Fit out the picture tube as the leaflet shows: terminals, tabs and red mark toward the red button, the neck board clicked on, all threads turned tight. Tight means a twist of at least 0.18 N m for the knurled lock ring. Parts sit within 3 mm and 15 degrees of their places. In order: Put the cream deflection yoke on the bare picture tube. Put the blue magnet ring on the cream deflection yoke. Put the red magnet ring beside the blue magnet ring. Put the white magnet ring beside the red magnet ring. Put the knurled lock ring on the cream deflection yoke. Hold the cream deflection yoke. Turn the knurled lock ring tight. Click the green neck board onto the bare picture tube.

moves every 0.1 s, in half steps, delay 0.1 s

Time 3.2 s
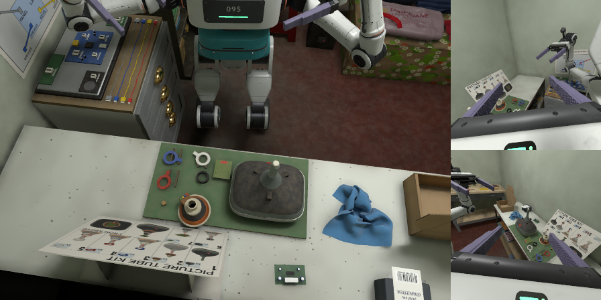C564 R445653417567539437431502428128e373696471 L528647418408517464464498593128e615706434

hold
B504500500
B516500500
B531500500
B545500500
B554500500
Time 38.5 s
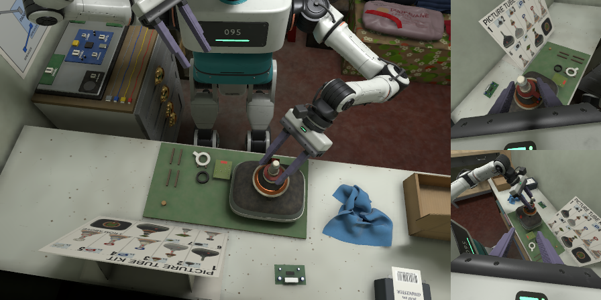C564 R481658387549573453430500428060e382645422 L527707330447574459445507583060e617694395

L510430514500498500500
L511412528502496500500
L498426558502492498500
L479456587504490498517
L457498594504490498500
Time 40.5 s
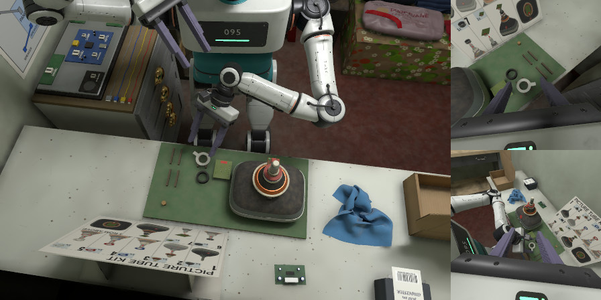C564 R481658387549574453430500428060e382645422 L476741366463580453422500563077e572704377

hold
hold
L498510496
L496522492
L492534488
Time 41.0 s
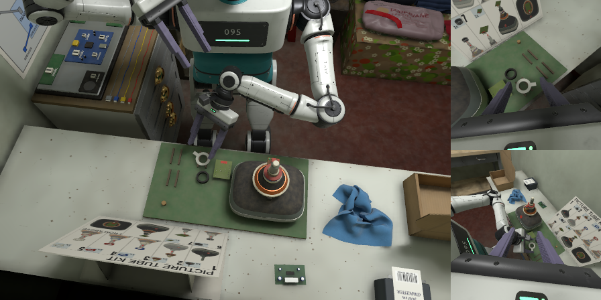C564 R481658387549573453430500428060e382645422 L476744365462580453422500563077e572705377

L490540486
L492536488
L496524492
L498516498
L498508498
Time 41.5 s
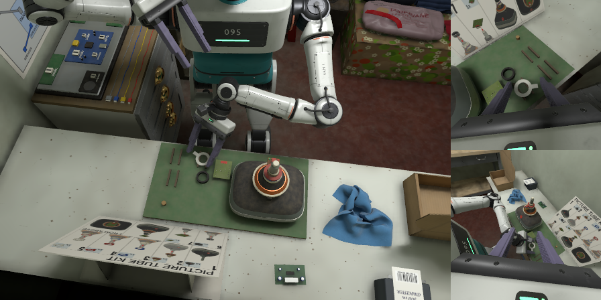C564 R481658387549573453430500428060e382645422 L474752362462580453422500563077e572709379

L500502498500498500500
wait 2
L500498500500500500460
L500500500500500500460
L500500500500500500460
hold
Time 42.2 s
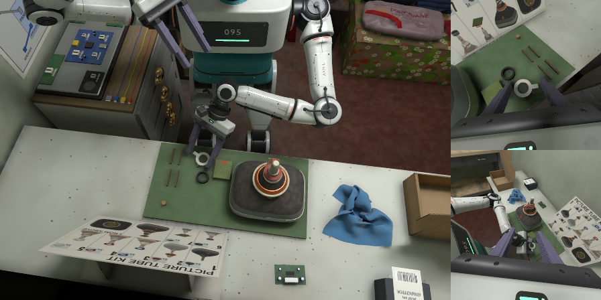C564 R481658387549573453430500428060e382645422 L474753362463580453422500562077e572710379

hold
L500500500500500500490
L500500500500500500490
L500500500500500500490
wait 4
L500484500500502500500
L500464500500504500500
L504436498500510500500
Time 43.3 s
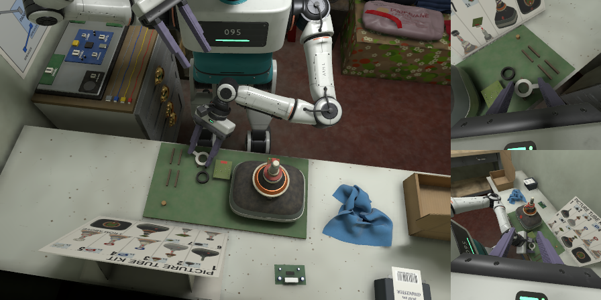C564 R481658387549573453430500428060e382645422 L474752362462580453422500563066e572709379

L512414494500518500500
L528406485500526500500
L539406479500534500500
L545406474500538500500
L547406472502538500500
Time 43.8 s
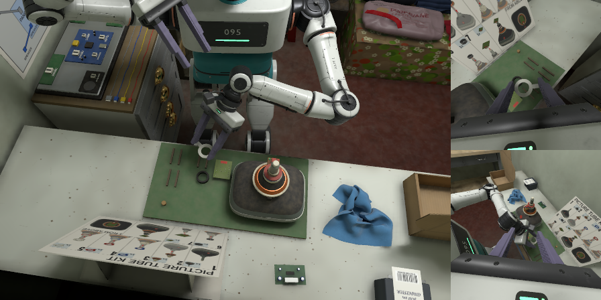C564 R481658387549573453430500428060e382645422 L479729359454580461436500577066e582697376

L549408472502538500500
L549408474500538500500
L551410474500538500500
L555412474500540500500
L561418470500540500500
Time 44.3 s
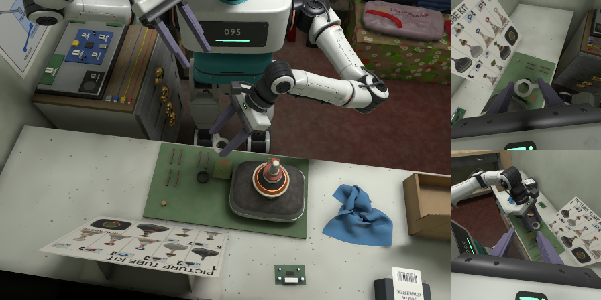C564 R481658387549573453430500428060e382645422 L493704352443580480467500594066e596686379

L567426466500538500500
L577444459500536500500
L585464455498534498500
L588490453498530498500
L583506455498522498500
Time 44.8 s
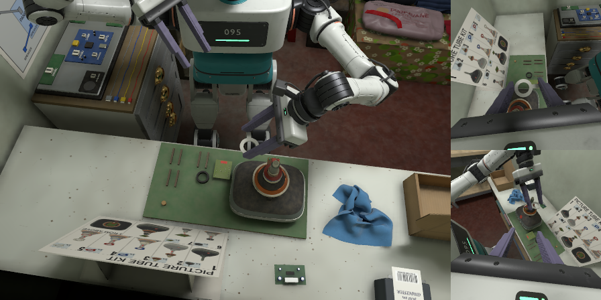C564 R481658387549573453430500428060e382645422 L512686342439580502502499600066e598678380

L563512466500514498500
L541510477500508498500
L518506489498504498500
L504504496
hold
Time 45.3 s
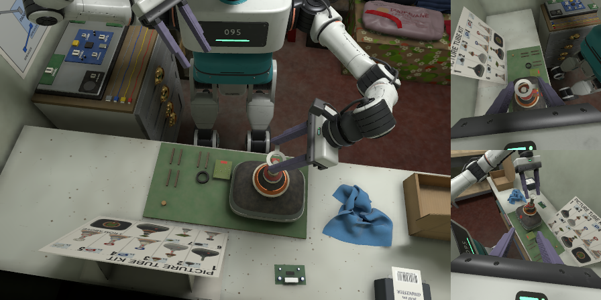C564 R481658387549573453430500428060e382645422 L527688334440580509515500599066e599677380

hold
L500500498500490500500
L498500496500478500500
L498500492500462500500
L496500490500448500500
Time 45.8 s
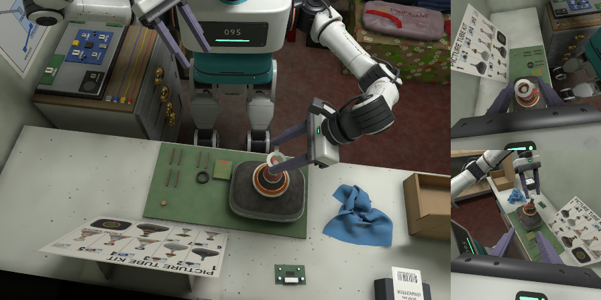C564 R481658387549573453430500428060e382645422 L527688333440580504507500600066e601678381

L496500488500440500500
L498500490500438502500
L498500490500438502500
L500500490500438500500
L502498490502438500500
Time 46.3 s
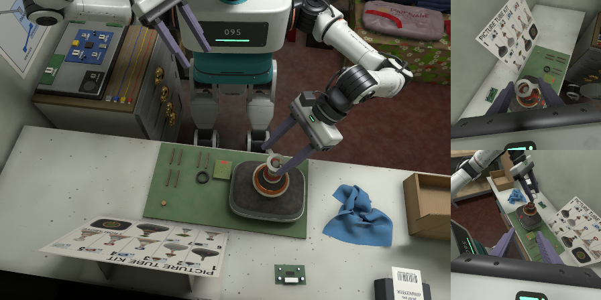C564 R481658387549573453430500428060e382645422 L526688330447580472454500589066e610678387

L502498490502438500500
L502500492500438500500
L504500492500438500500
L504500494500436500500
L506500496500436500500
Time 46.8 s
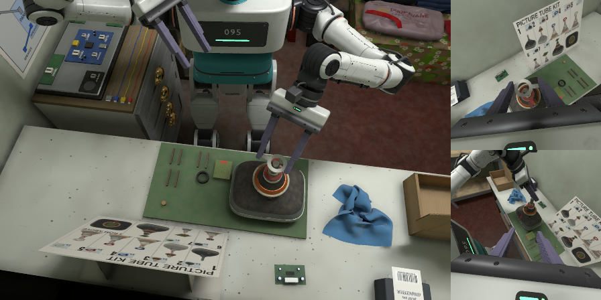C564 R481658387549574453430500428060e382645422 L526688328471580448413500549066e607673385

L504500498500438500500e453462480
L506500498500438500500e449442486
L506500500500436500500e448424494
L506500500500436500500e442418500
L504500502500438500500e436418506
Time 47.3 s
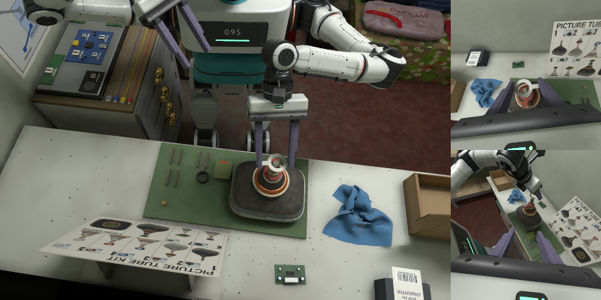C564 R481658387549574453430500428060e382645422 L528688327506580440400500491066e593659381

L504500504500438500500e430426508
L504498504500440500500e426436513
L504498506500444500500e429444516
L502498506500456500500e443458516
L500498504498472502500e462472511
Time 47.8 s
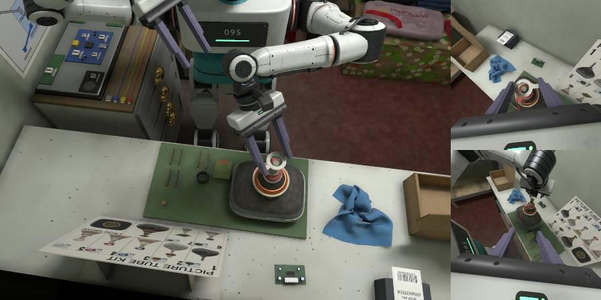C564 R481658387549574453430500428060e382645422 L529688328538580453422501438066e574640383

L500500500498486502500
hold
hold
hold
L500500500500510500500e508486510
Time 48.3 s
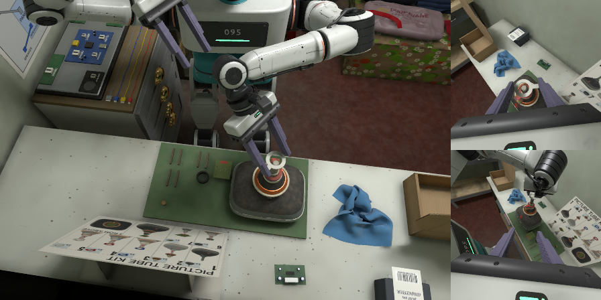C564 R481658387549573453430500428060e382645422 L529688328543580458431500428066e569637385

L500500498500522500500e523478517
L500500496500538500500
L498500494502552500500
L496500494502560500500
L496500496500562500500
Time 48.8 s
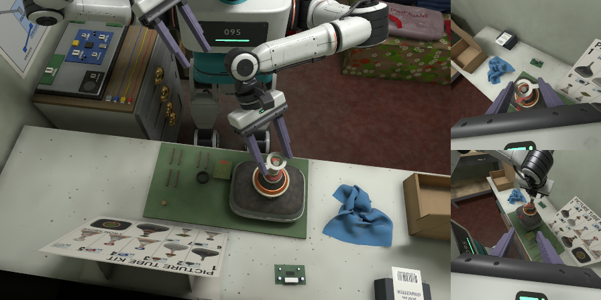C564 R481658387549573453430500428060e382645422 L529688327531580448414500449066e579634388

L494500498500564500500
L494500500500564500500
L494500500500562500500
L494500500500562500500
L494500502502564500500
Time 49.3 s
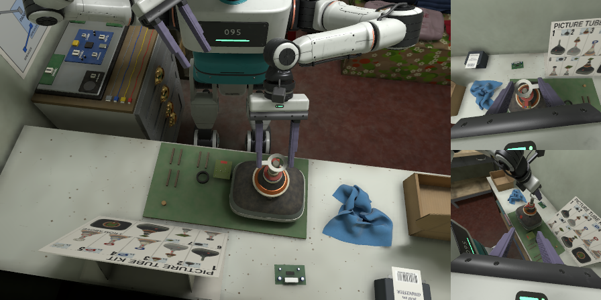C564 R481658387549573453430500428060e382645422 L527688327497579439400501506066e600641392

L496500504502564500500
L496500504500562500500
L496500506500562500500
L496500508500564500500
L498500508500564500500
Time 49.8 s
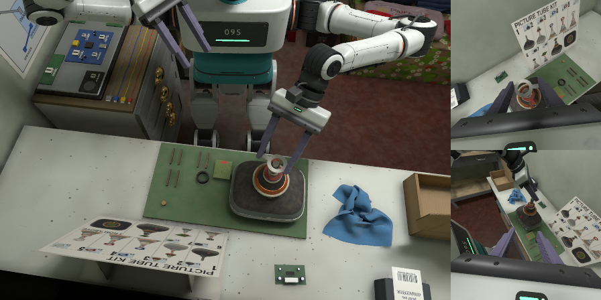C564 R481658387549573453430500428060e382645422 L526688328464580452421501561066e614653396

L498500508500564500500
L498500510500564500500
L500500512500564500500
L502500512498562500500
L502500510498562500500
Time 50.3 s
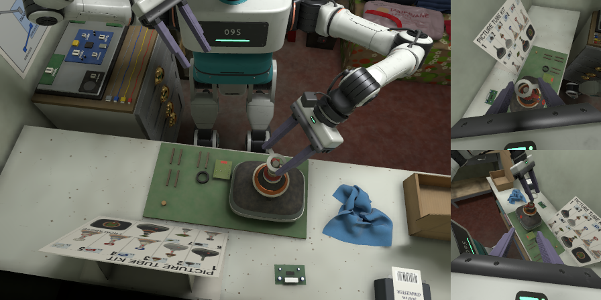C564 R481658387549573453430500428060e382645422 L526687331443580481470500595066e614661393

L502502510500558500500e459498469
L502502508500544500500e463496473
L502500506498528500500
L502500504498514498500
hold
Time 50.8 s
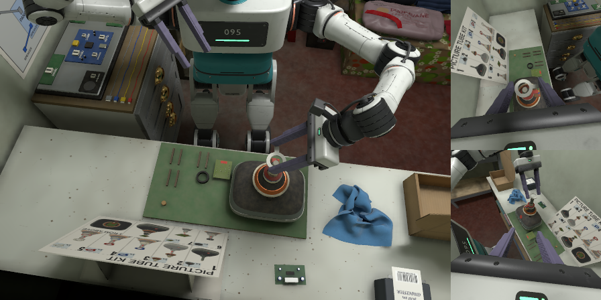C564 R481658387549573453430500428060e382645422 L527687333439579508515501599066e605663386

hold
hold
L500514500
L500528502
L502546504502498500500
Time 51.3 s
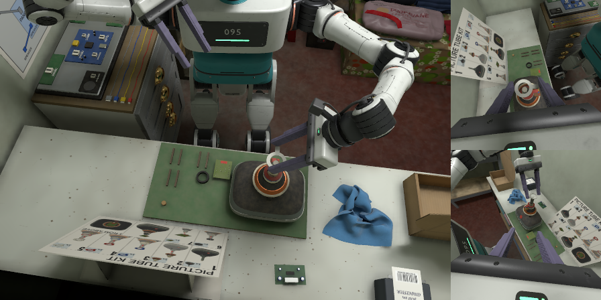C564 R481658387549573453430500428060e382645422 L527688333440580509516501599066e605663386

L502556504
L502556502500498500500
L500550500
L500538500
L500526500
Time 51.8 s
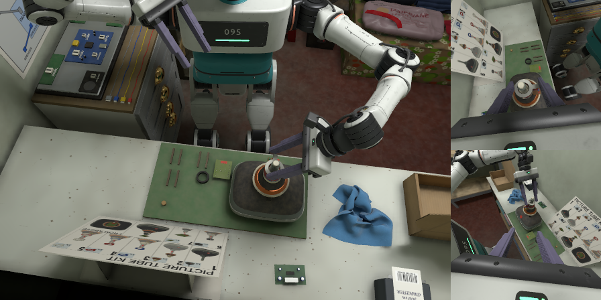C564 R481658387549573453430500428060e382645422 L527702334440580508515501599066e609670387

L500516500
L500508500500500500511
hold
hold
hold
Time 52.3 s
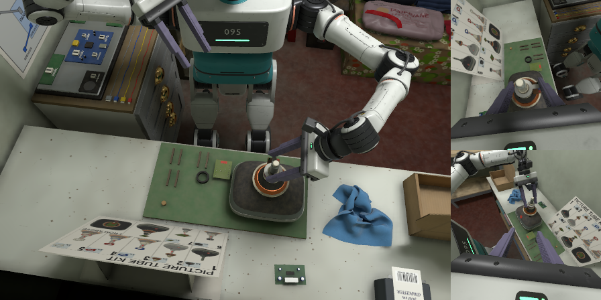C564 R481658387549573453430500428060e382645422 L527706334440580508515501599066e610671387

hold
hold
L502484500
L506466498500496498500
L510440498500490494500
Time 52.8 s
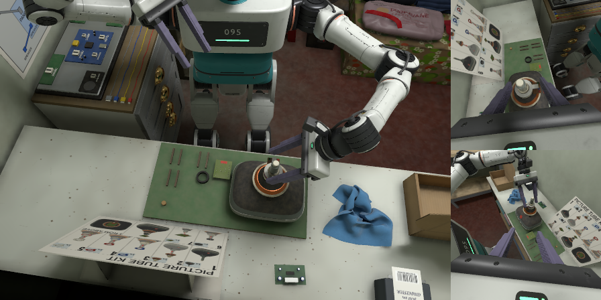C564 R481658387549573453430500428060e382645422 L527704334440580508514501599077e610671387

L508426498500484490500
L476452503499468482500e488446504
L440496510501454476479
L420532515503452476500
L418552515505454478500
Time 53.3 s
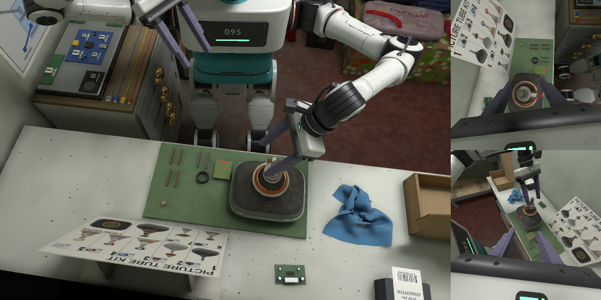C564 R481658387549573453430500428060e382645422 L520694335453588493486500599076e606659387

L418562515507454478500
L419562517507456480500
L417560521509456482500
L419560521511456482500
L421562521513456482500
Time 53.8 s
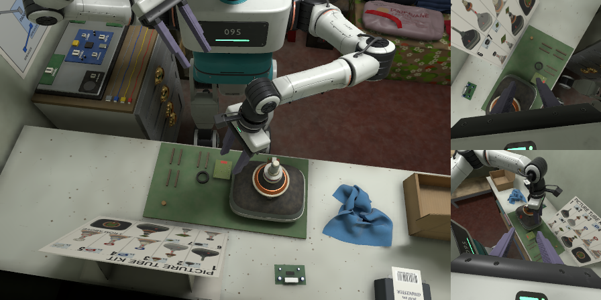C564 R481658387548574453430500428060e382645422 L498711340477596486447500585056e585653380

L423566523513456484500
L427572523516458485500
L435578520516458487500
L456586514514464490500e418536501
L476586509512472492500e444544500
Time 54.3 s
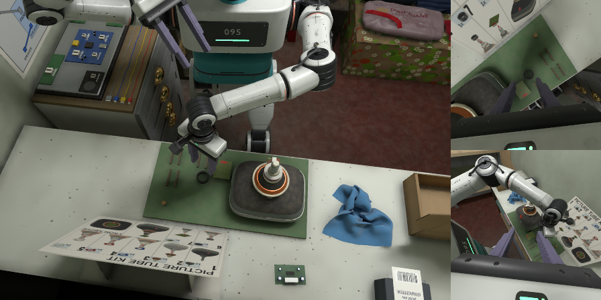C564 R481658387548574453430500428060e382645422 L479731346496600495418500557056e553657376

L492568504508480496500e472538497
L500544502504488498500
L500520500
hold
hold
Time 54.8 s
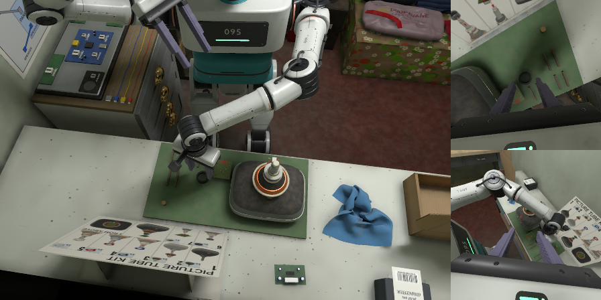C564 R481658387549573453430500428060e382645422 L477744347500600500411500546056e545665376

hold
L500510498
L500524500
L500538500
L500542500
L500536500
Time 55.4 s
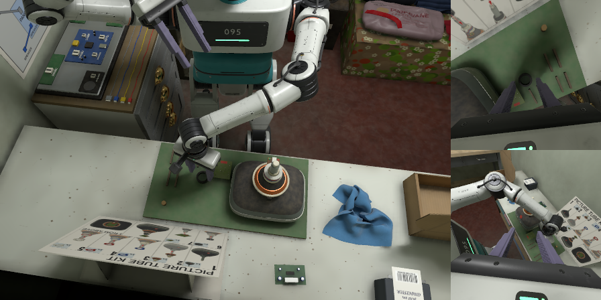C564 R481658387549573453430500428060e382645422 L477749346500600500411500546056e544667376

L500526500
L500516500
L500508500
hold
hold
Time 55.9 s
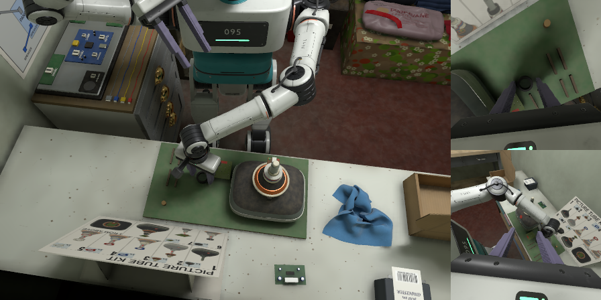C564 R481658387549573453430500428060e382645422 L477755346500600500411500546056e544671375

L500500500500500500460
L500500500500500500460
L500500500500500500460
L500500500500500500460
L500500500500500500490
L500500500500500500490
L500500500500500500490
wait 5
L500482500500496500500
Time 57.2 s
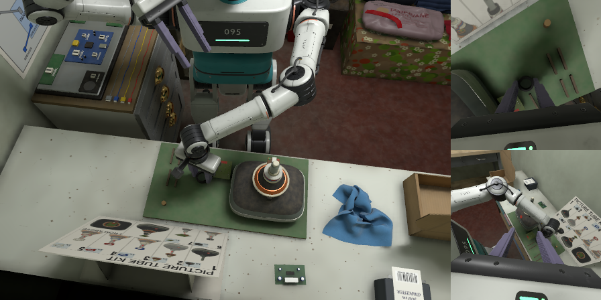C564 R481658387549573453430500428060e382645422 L477755346500600500411500546041e544671375

L502462500500488500500
L508430498500472500500
L520406493500456500500
L536398491500436500500
R502502498500500498540 L550400486502418500500
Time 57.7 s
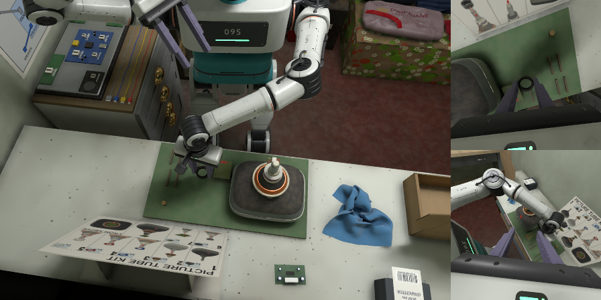C564 R481658387549573453430500428060e382645422 L479741346500600500404500527041e547662376

R506510492498500498540 L555402484502410500500
R511522484496498498540 L557402484502408500500
R521540471494498494540 L559404484500408498500
R529556457492498490540 L559404484500410498500
R534566451492496490500 L559406484502410500500
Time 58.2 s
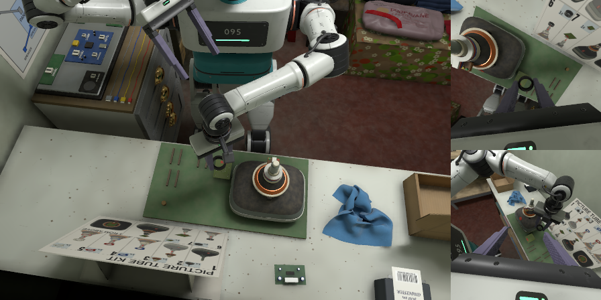C564 R484663383551571451431500428100e381648421 L494714342500600500415499447041e559646379

R536570451492496490500 L563410482502408500500
R536570451490496488500 L571416480502408498500e523456529
R536568451490496488500 L579426477500412498500
R536568451490498488500e505534476 L589454475500422498500
R538568449490498490500 L595482475500434500500
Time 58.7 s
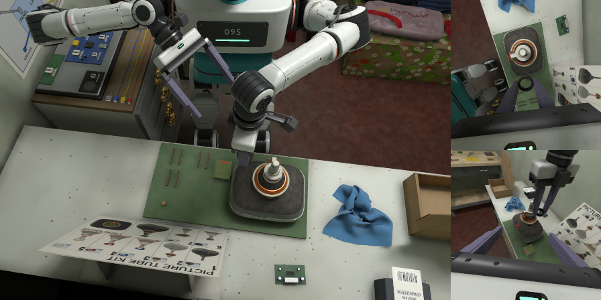C564 R493682370559561448433500425128e381658414 L512690336500600500484500401041e567634386

R536570449490496490500 L577498479500454500500
R536568449492496488500 L548502486500474498500
R536568449492498488500 L522502493
R538566449490498488500 L508500498500498500500
R540562449490496488500 L502500500500500500500
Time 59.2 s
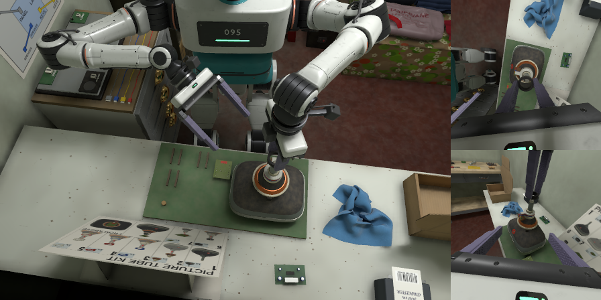C564 R503700356566551445436500423128e385671405 L529688332500600500521500402041e577633388

R540554451492498490500
R535536461496500494500e531536471
R527518475498500496500e523516479
R514506488 L500502500
R504502494
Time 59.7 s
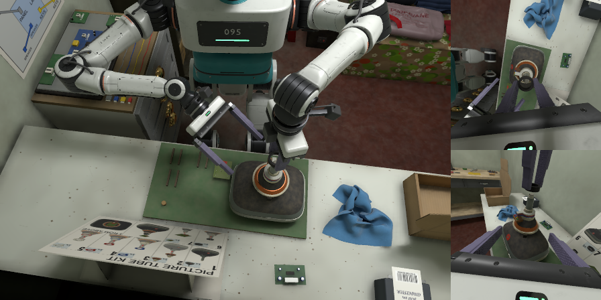C564 R513712345571543444437500422128e391683397 L529688332500600500522500402041e577633388

hold
hold
R512504492 L500510500
R525510479 L500524500
R537516469 L502542498
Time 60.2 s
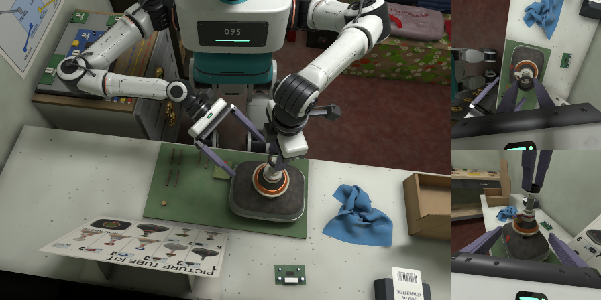C564 R514713344571542443437500422128e393684396 L529689332500600500521500402041e577633388

R543518465 L502554498
R545518464 L502552500
R543516465e545508472 L500546500
R537516471e535506479 L498532500
R529512477e528508485 L500518500
